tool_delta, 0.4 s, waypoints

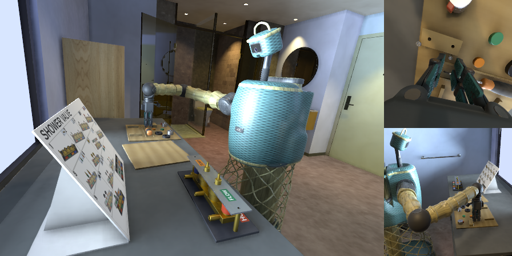R -273 327 1275, 0 100 0, 37 0 -93, 24. Base. Camera 364, 2 25 97, 100 -9 0

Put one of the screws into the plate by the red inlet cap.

R500499500500500500482 B500500500
